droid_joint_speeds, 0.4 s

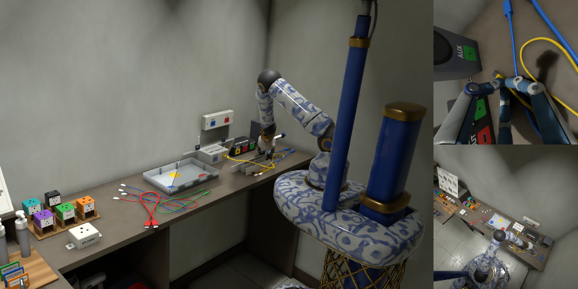R joints -13 56 -36 109 3 -10 -135, 586 -240 813, 44 -50 -75, -49 56 -66, 4, tips 0 -12 147, 9 2 145, -9 2 145. Torso joints 531. Base. Camera -658 1169 1556, 71 -61 -36, -64 -77 5

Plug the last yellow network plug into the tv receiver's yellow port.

[-0.02, -0.09, -0.03, 0.04, -0.03, 0.04, -0.01, 1.00, 0.000, 0.000, 0.000, 0.000, 0.000, 0.000, 0.000, 0.000, 0.000, 0.000, 0.000, 0.000, 0.000]
